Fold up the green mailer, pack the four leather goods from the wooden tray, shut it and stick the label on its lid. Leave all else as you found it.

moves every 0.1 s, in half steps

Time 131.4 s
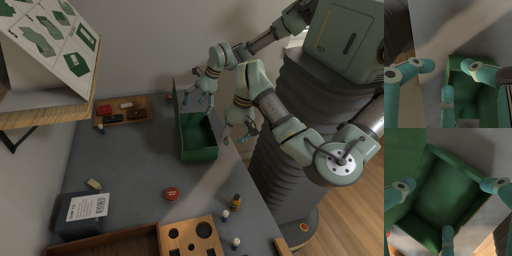C543 R507638440467594495593534514091t500446647i547527646m454526647e553612501 L536628380494600504432498426039t500528647i524486646m476486647e579593325

R500498532500508500500 B497498518
R501496534500508500500 B497498519
R502496535500510500500 B497498519
R499496538500510500500 B497498520
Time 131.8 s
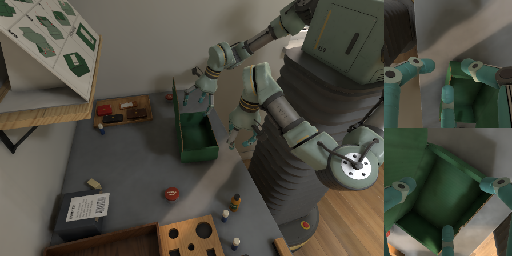C543 R507638439467594494593534515091t500446647i547527646m454526647e551611502 L540629376493600503436498423039t500528647i524486646m476486647e586593323

R500498539500510500500e508502523 B496498520
R499498539500510500500 B496498521
R501498539502510501500 B496498522
R501496542502512501500 B497497523
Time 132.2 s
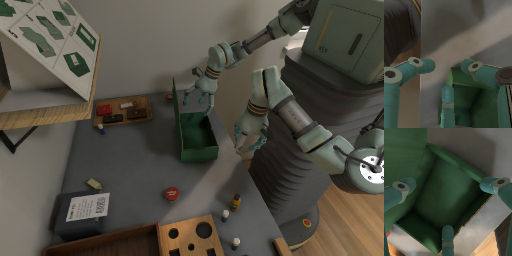C543 R507638439467594494593534515091t500446647i547527646m454526647e549611503 L544628371493600503441498419039t500528647i524486646m476486647e594593321

R499496544502512501500 B496497523
R500496545500512500500 B496498523
R500496545500512500500 B496498523
R502496544500512500500e513498532 B496497524
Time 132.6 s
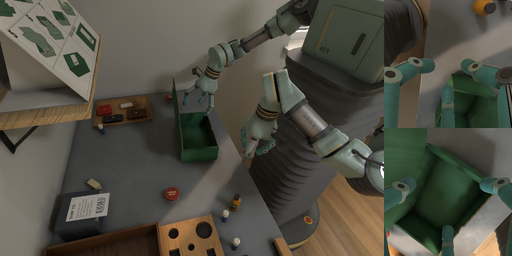C543 R507638440466594495593534515091t500446647i547527646m454526647e546609505 L550628366493600502447498415039t500528647i524486646m476486647e602593320

R500496546500512500500 B496497525
R501498547500512500500 B496497525
R499496548500512500500 B496497525
R499498547500512500500 B495497525
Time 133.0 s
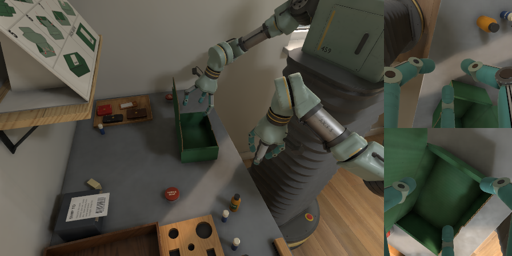C543 R507638439467594495593534515091t500446647i547527646m454526647e544608506 L556628362493600502453498412039t500528647i524486646m476486647e612593319

R500496548500512500500 B495498526
R501496549499512502500 B496497526
R503496548500512500500 B496497526
R499498549502514501500e512494534 B496497526
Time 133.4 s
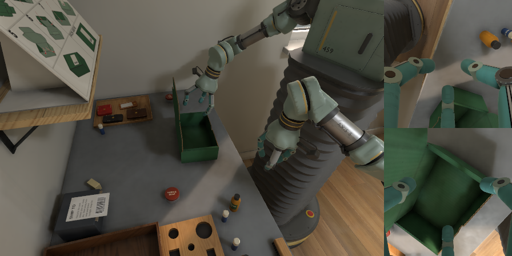C543 R507638439466594494593534515091t500446647i547527646m454526647e541606508 L563628357493600501460498408039t500528647i524486646m476486647e622593319

R498498549500514500500 B495497526
R500498548500514500500 B496497526
R500496550500512500500 B496497526
R501496548502512501500 B496497526
